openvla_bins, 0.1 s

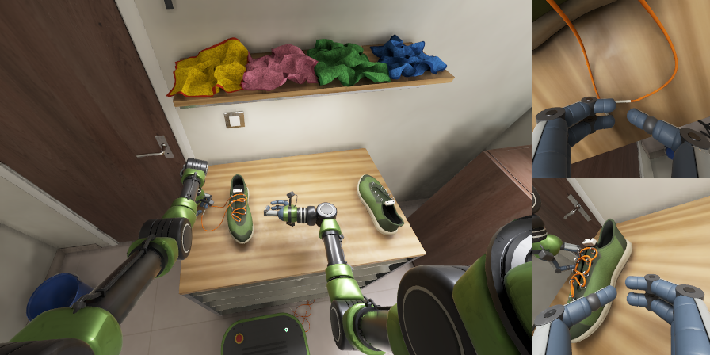R 12 118 917, -67 -14 73, 74 -18 65, 10, tips 0 -14 130, 12 13 131, -12 13 131. L -283 143 988, 4 54 84, -43 77 -48, 13, tips 0 16 130, 12 -15 130, -12 -14 131. Base. Camera 1787, 0 -60 -80

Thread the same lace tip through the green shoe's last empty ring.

128 128 128 128 128 128 21 128 128 128 128 128 128 128 128 128 127 129 126 124 110 97 27 128 128 128 128 128 128 128 128 128 128 128 128
